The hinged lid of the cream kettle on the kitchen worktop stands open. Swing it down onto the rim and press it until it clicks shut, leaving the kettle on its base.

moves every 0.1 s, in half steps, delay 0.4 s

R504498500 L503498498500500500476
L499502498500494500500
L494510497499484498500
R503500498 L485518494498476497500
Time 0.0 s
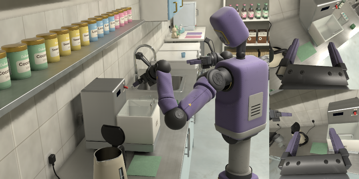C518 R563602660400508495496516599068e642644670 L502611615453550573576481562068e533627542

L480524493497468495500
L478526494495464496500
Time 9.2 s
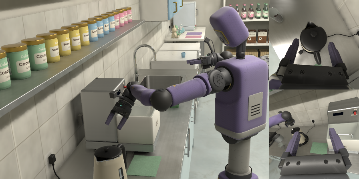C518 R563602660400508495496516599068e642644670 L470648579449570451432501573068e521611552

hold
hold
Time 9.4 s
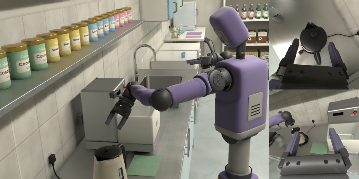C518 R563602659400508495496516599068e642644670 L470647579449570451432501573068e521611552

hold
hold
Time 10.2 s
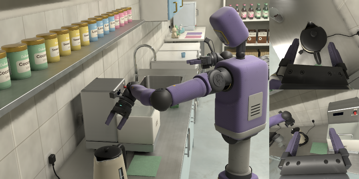C518 R563602660400508495496516599068e642644670 L470648579449570451432501573068e521611552

done
